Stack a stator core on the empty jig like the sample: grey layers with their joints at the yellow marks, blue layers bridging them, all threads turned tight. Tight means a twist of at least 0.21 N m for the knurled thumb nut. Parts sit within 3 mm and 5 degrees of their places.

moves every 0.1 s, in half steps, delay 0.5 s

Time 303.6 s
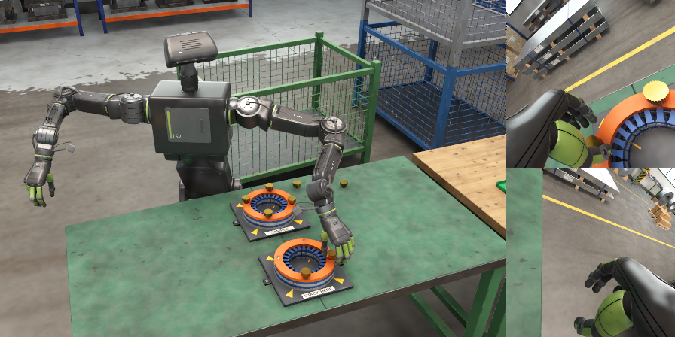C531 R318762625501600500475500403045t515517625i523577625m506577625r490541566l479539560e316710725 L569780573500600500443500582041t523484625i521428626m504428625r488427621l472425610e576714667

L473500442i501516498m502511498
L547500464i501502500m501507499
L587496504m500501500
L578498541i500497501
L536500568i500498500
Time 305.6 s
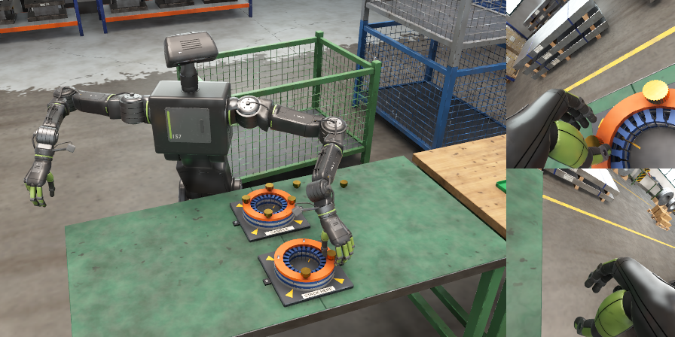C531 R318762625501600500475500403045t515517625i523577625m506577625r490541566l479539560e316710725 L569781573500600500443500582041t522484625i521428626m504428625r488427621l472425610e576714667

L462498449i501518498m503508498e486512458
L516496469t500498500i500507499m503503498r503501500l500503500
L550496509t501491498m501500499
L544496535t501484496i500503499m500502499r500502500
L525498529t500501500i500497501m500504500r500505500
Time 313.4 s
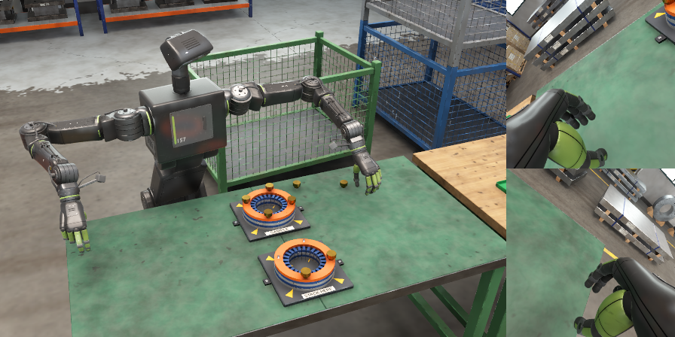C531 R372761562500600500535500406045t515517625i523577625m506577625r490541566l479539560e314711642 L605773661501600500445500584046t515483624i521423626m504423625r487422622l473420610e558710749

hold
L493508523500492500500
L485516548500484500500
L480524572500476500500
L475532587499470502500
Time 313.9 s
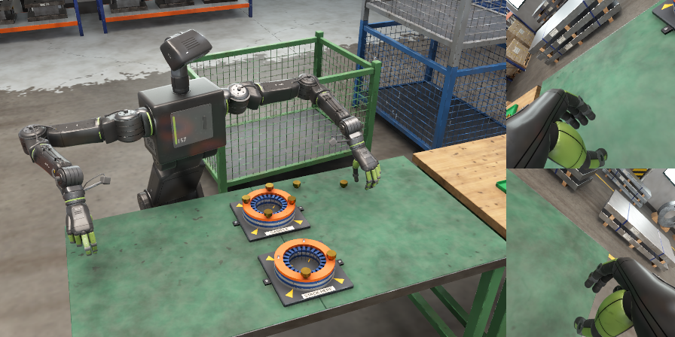C531 R375761561500600500537500407045t515517625i523577625m506577625r490541566l479539560e315711640 L605773665500600500443500582046t515483624i521423626m504423625r487422622l473420610e557710750

L474534591499468502500
L474534591499468502500
L475532587500470500500
L477532575500472500500
L484530552500480503500e482496521
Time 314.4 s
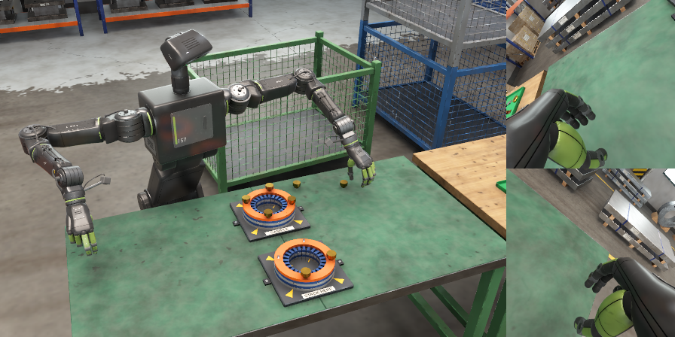C531 R375761561500600500537500407045t515517625i523577625m506577625r490541566l479539560e315711640 L601779680500600500430500571045t515483624i521423626m504423625r487422622l473420610e551705760

L492524530500488503500
L497514513
hold
hold
hold
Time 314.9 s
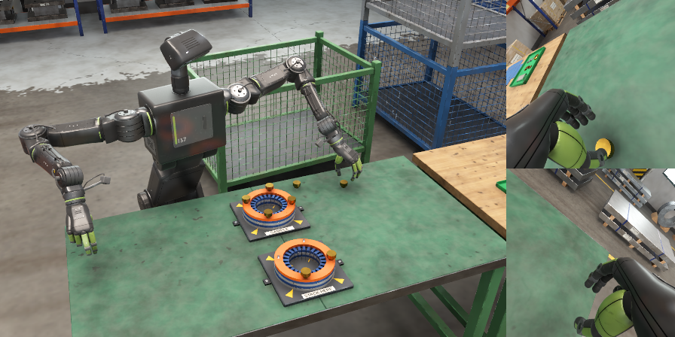C531 R375761561501600500537500407045t515517625i523577625m506577625r490541566l479539560e315711640 L595787700500600500414500551045t515483624i521423626m504423625r487422622l473420610e544698769

hold
hold
L501500498
hold
L501500498
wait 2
L500512497
L498526496
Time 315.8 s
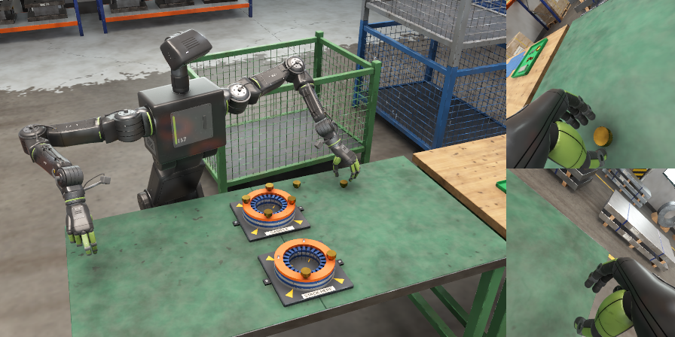C531 R375761561500600500537500407045t515517625i523577625m506577625r490541566l479539560e315710640 L595790703500600500412500548045t515483624i521423626m504423625r487422622l473420610e543699770

L498530496
L501524498
L500516500
L500510500
hold
hold
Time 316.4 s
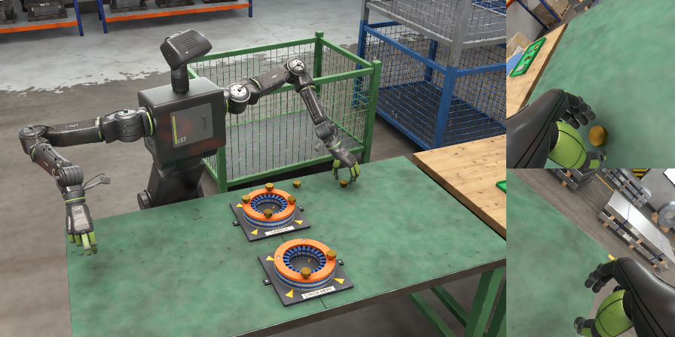C531 R375761561500600500537500407045t515517625i523577625m506577625r490541566l479539560e315710640 L594793702499600500412500548045t515483624i521423626m504423625r487422622l473420610e544700769

Lt500494500i500507500m500506500r500506500l500504500
Lt500488500i500513500m500512500r500512500l500510500
Lt500489500i500513500m500512500r500512500l500510500
Lt500490500i500507500m500505500r500506500l500510500
Lt500498499i500503499r500506500l500507500
Lt501489496i500507497m501502498l500506500
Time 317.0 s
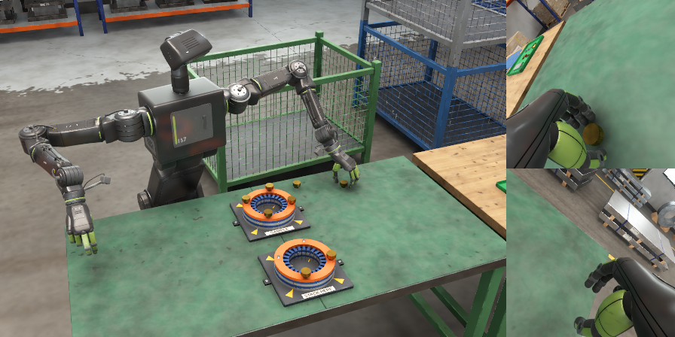C531 R375761561500600500537500407045t515517625i523577625m506577625r490541566l479539560e315710640 L595797702500600500412500548045t515483624i521423626m504423625r487422622l473420610e546702767

Lt502481494i500512496m501506498
Lt502478493i500513496m500506498
L498496499m500507498r500501500l500501500
L497482497i499514496l500501500
L495466490r500501500
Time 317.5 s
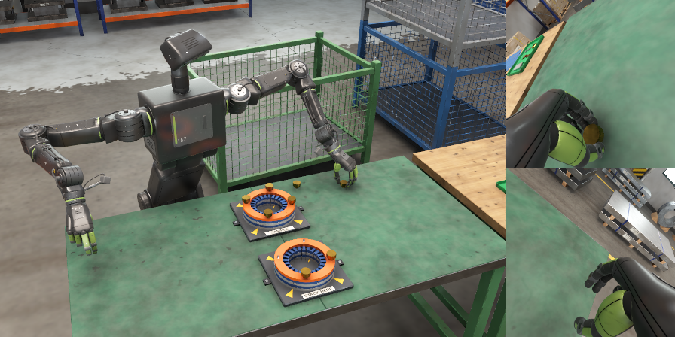C531 R375761561500600500537500407045t515517625i523577625m506577625r490541566l479539560e315710640 L595797702500600500412500548026t515475625i521434626m504433626r487437622l473435610e546702767

L483464462501504498500
L468470430501510498500
L459474409500512500500
L456478404500512500500
L455480403500512500500
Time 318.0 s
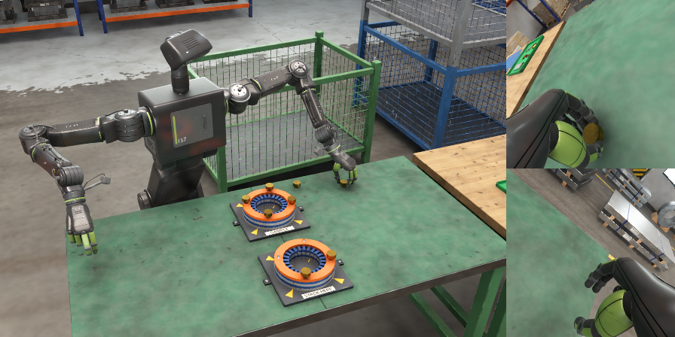C531 R375761561500600500537500407045t515517625i523577625m506577625r490541566l479539560e315710640 L594795702500600500412500548024t515472624i522434626m504433625r487440622l473438610e545701768

L455480403498512499500
L455478403498512499500
L456478404500510500500
L453480404499512502500
L453480404500512500500
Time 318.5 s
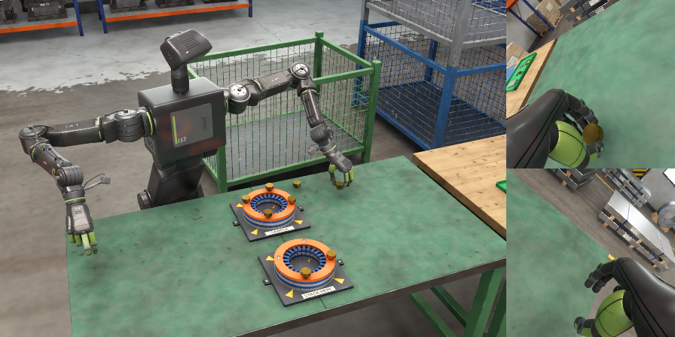C531 R375761561500600500537500407045t515517625i523577625m506577625r490541566l479539560e315710640 L584788681500600501417500556024t515472624i521434626m504433625r487440622l473438610e551706760

L455480405500512500500e525524416
L455478405498512499500
L455478405498512499500
L455480405500512500500
L455478405500512500500
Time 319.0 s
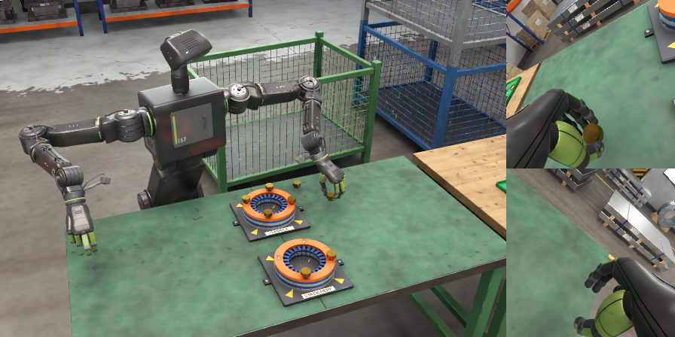C531 R375761561500600500537500407045t515517625i523577625m506577625r490541566l479539560e315710640 L572783654500600500424500565024t515472624i521434626m504433625r487440622l473438610e560715742

L454478407498512499500
L454478407498512499500e493500404
L455478408500510500500
L458480411500510500500
L460486418498510499500t503480494m501508497
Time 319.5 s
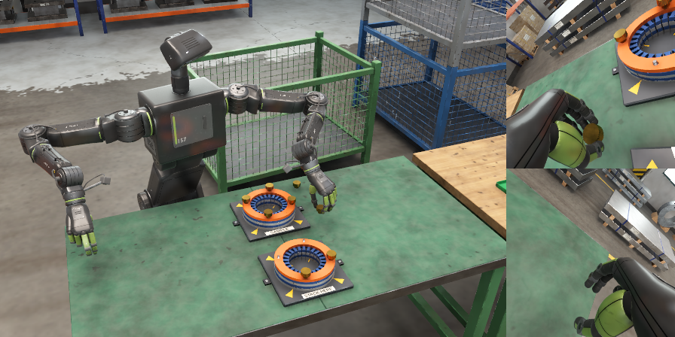C531 R375761561500600500537500407045t515517625i523577625m506577625r490541566l479539560e315710640 L559778628500600500432500574024t515472624i521434626m504433625r487440622l473438610e564721717

L471506445497508500500
L487522475
L498518496
L500506503
L500498503
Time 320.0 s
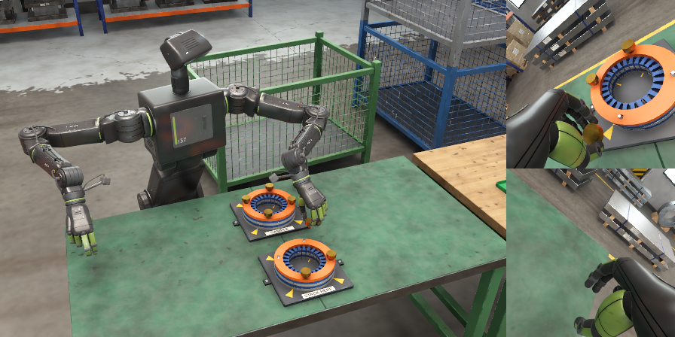C531 R375761560500600500537500407045t515517625i523577625m506577625r490541566l479539560e315711640 L547773602500600501440499580024t515472624i521434626m504433625r487440622l473438610e559721691

hold
hold
hold
L502496504
L502496507
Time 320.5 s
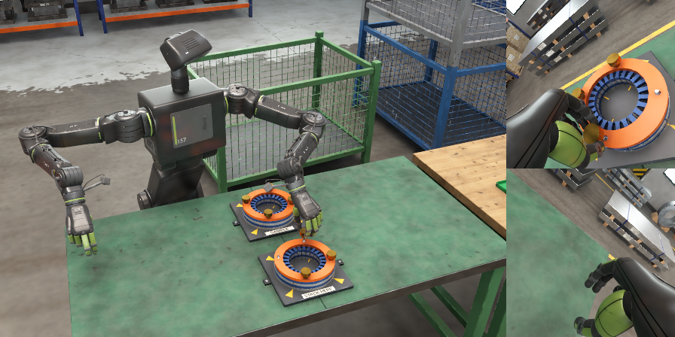C531 R375761561500600500537500407045t515517625i523577625m506577625r490541566l479539560e315711640 L544777596500600500442500582024t516473624i521434626m504434625r487440622l473438610e558724688

hold
hold
hold
L500508500501500498500
L501518498
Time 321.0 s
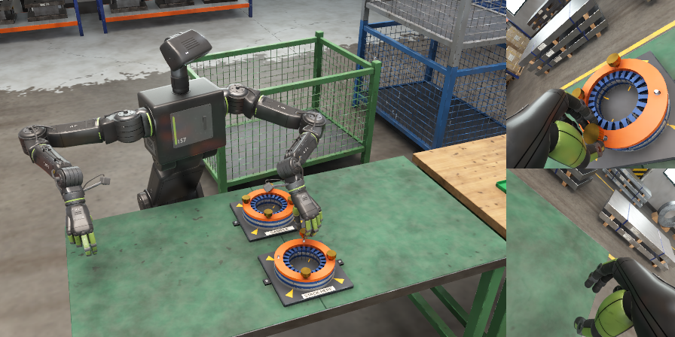C531 R375761560501600500537500407045t515517625i523577625m506577625r490541566l479539560e315711640 L544776596500600500443500582024t516473624i521434626m504434625r487440622l473438610e558723688

L502514501
hold
hold
hold
L500498503
L499502502500500497500
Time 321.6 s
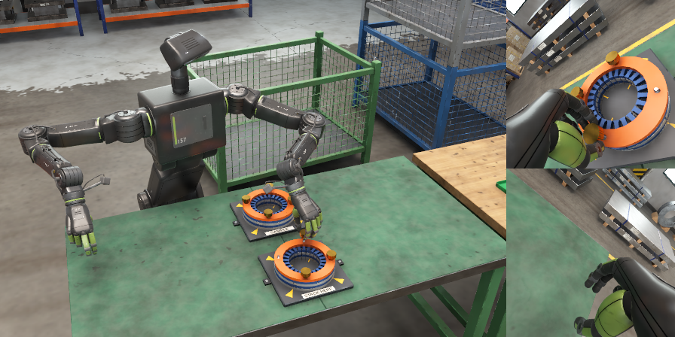C531 R375761560501600500537500407045t515517625i523577625m506577625r490541566l479539560e315711640 L544779596501600500442500582024t516473624i521434626m504434625r487440622l473438610e557725688

L499504502
L500506503
hold
hold
hold
Lt501480494
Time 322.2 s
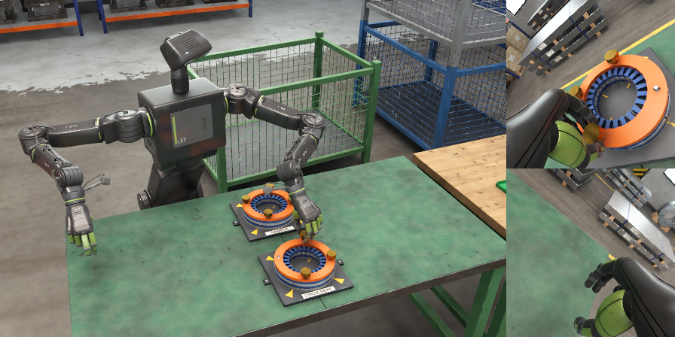C531 R375761560500600500537500407045t515517625i523577625m506577625r490541566l479539560e315711640 L544780596502600500443501582024t516473624i521434626m504434625r487440622l473438610e557725687

L500498503
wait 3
L504500520500500503500t500489497i499508498m500504498
L502500534499500504500t500499500i500501500m500501500
L481502531t499504500i500500499m500499500r500498500l500498500
L454504516t499508501i499502499m500499500r500495500l500495500
L435504486t499508500i498503498m501501498r500490500l501491500
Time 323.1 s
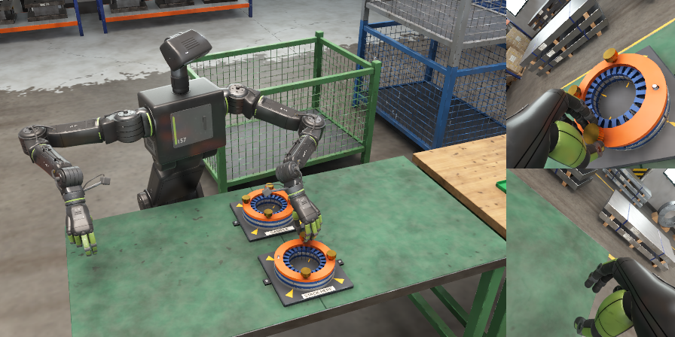C531 R375761560500600500537500407045t515517625i523577625m506577625r490541566l479539560e315711640 L544780596502600500442501582024t516473624i522434626m504434625r487440622l473438610e557725687

L433504461t499505500i498507498r500490500l500491500
L481504449t499502500i499504498m502513496r502494499l500492500
L544504459i500501500m500510498r505505498e495492485
L582498500i500499501m499502500r502503499e514488523
L575498541m499499501e527490555
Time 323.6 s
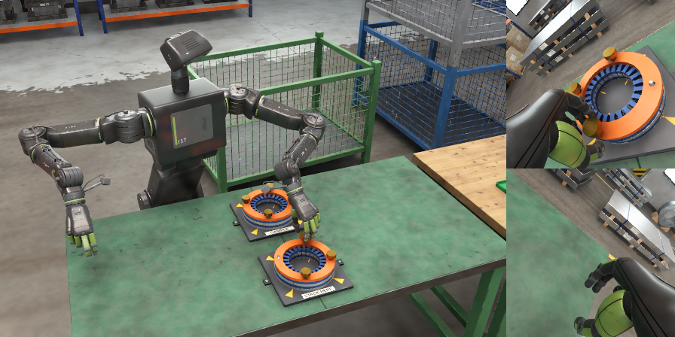C531 R376761560500600500537500407045t515517625i523577625m506577625r490541566l479539560e315711641 L541780598501600499441502581041t516476624i522423627m502417628r487436622l473434610e557726687

L538500572m500498501r500501500
L497502580t491495501
L449500535t495496500m500499500
L428500485t498499500
L416498451i501507499
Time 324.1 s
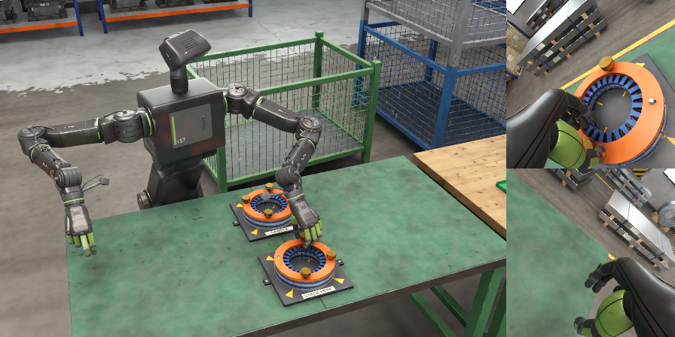C531 R374762560501600500537500407045t515517625i523577625m506577625r490541566l479539560e314711641 L545781591499600500443500582037t524481624i521428625m504430625r488426621l473425610e557725687

L422498440i502517499e469504428
L479500448i501512498m502512498e481494455
L553498466i501502500m501506499r502508499
L588496505i501498500m500501500
L578500544
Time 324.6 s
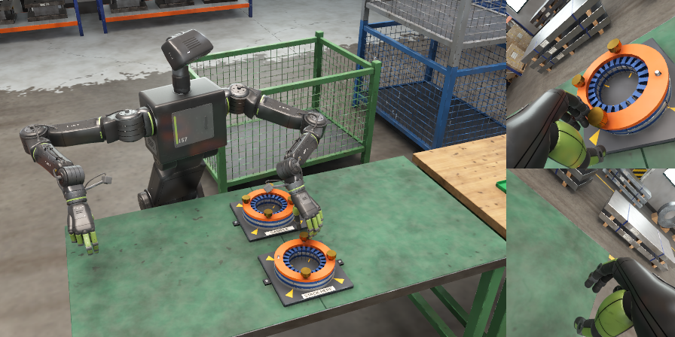C531 R377761561500600500537500407045t515517625i523577625m506577625r490541566l479539560e315711640 L542781600501600500440501580045t515479624i519415626m502422626r488427621l473425610e557727688

L536502571500500500500i500498500
L494502574t491493499m500499500
L446500532t497496499
L428498485t499499500e486504461
L414498452i501507500e474504432
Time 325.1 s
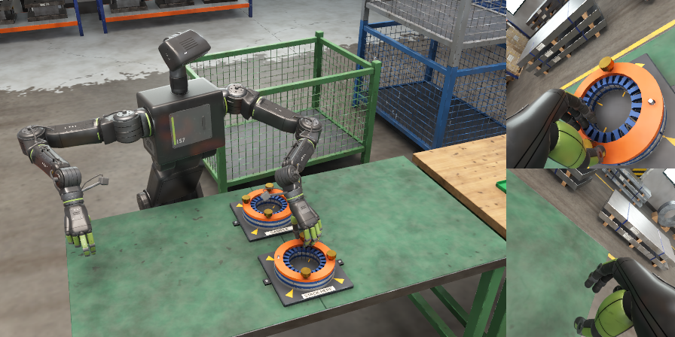C531 R374762561501600500537500407045t515517625i523577625m506577625r490541566l479539560e314711641 L545781592499600500443500582038t524482625i521429625m504429625r488427621l473425610e557726687

L424498442i502517499e468506427
L481500449i501513499m503512498e480502456
L551500465i501502500m501507499
L588496502i500498500m500501500r500502500
L578498541
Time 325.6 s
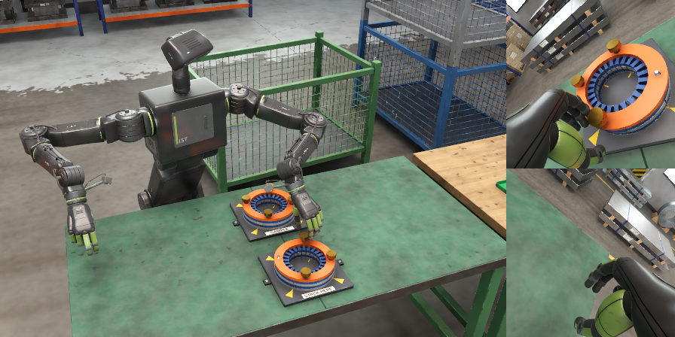C531 R376761561500600500537500407045t515517625i523577625m506577625r490541566l479539560e315710640 L542781600501600500440501580045t515479624i520415626m502422626r488428621l473425610e557727688

L536502571i500498500
L493502576t489493499
L446500532t496496499e502502507
L428498485t499499500e486502458
L414498452i501507499e474506432
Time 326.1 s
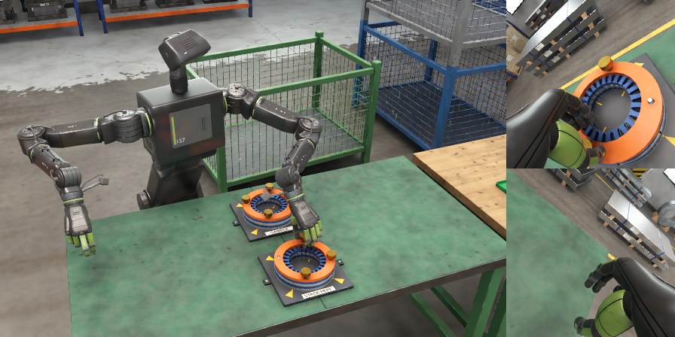C531 R374762560501600500537500407045t515517625i523577625m506577625r490541566l479539560e314711641 L544781591499600500443500582036t519480625i521430625m504429625r488427621l473425610e555726684

L424498442t501500500i503517499
L481500449i501512499m503512498
L550498467i500502500m501506499r502508499
L587496504i500498501m500501500
L578500541
